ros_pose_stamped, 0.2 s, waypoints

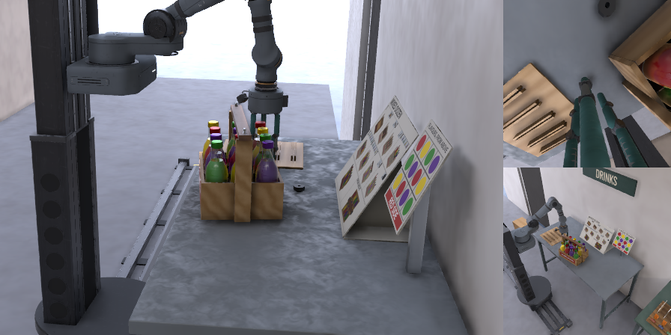R 520 -33 53, 0 0 -100, 16 -99 0, 44. Base. Camera 681 -1989 660, -9 95 -31, 99 11 3
pose: {position: {x: 0.5204, y: -0.0328, z: 0.0532}, orientation: {x: 0.997, y: 0.082, z: -0.001, w: 0.002}}
gripper: {position: 0.0439}
base: {forward: 0.0000, left: 0.0000, turn_left: 0.000}

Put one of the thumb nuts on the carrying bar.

pose: {position: {x: 0.5204, y: -0.0330, z: 0.0325}, orientation: {x: 0.997, y: 0.082, z: -0.002, w: 0.002}}
base: {forward: 0.0000, left: -0.0001, turn_left: 0.000}
